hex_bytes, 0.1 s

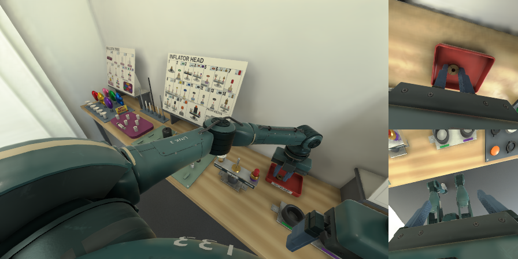R 209 273 22, 0 100 0, 79 0 -61, 110. L 357 475 315, 1 100 -1, 79 -1 -61, 26. Base. Camera 489, 0 60 80, 100 0 0

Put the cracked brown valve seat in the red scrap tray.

800800800800800800000800800800800800800AA5800800800
